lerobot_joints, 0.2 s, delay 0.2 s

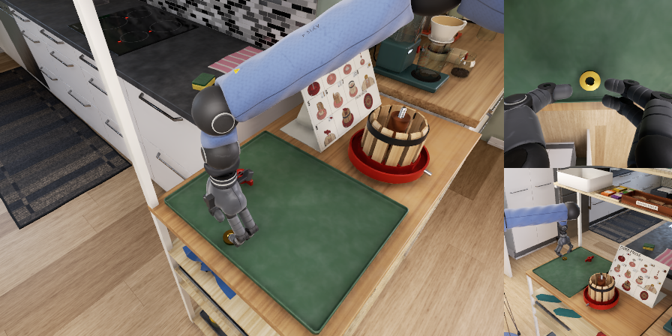R joints 89 7 -116 86 -64 0 -20, 745 91 51, 0 0 -100, -99 -16 0, 49, tips 0 -37 160, 15 35 161, -15 35 161. Torso joints 906. Base. Camera 296 295 736, 61 -38 -69, -53 -85 -1
{"j1.pos": 88.7, "j2.pos": 7.4, "j3.pos": -116.3, "j4.pos": 86.5, "j5.pos": -63.8, "j6.pos": 0.1, "j7.pos": -19.7, "grip.pos": 32, "thumb_x.pos": 0.0, "thumb_y.pos": -36.6, "thumb_z.pos": 160.1, "index_x.pos": 15.2, "index_y.pos": 35.1, "index_z.pos": 161.4, "middle_x.pos": -15.2, "middle_y.pos": 35.2, "middle_z.pos": 161.1, "t1.pos": 906.1, "forward.pos": 0.0, "left.pos": 0.0, "turn_left.pos": 0.0}

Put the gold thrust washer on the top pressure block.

{"j1.pos": 88.5, "j2.pos": 7.6, "j3.pos": -116.4, "j4.pos": 86.8, "j5.pos": -63.5, "j6.pos": -0.5, "j7.pos": -19.7, "grip.pos": 33, "thumb_x.pos": 0.0, "thumb_y.pos": -36.6, "thumb_z.pos": 160.0, "index_x.pos": 15.2, "index_y.pos": 35.5, "index_z.pos": 161.5, "middle_x.pos": -15.2, "middle_y.pos": 35.3, "middle_z.pos": 161.0, "t1.pos": 906.1, "forward.pos": 0.0, "left.pos": 0.0, "turn_left.pos": 0.0}
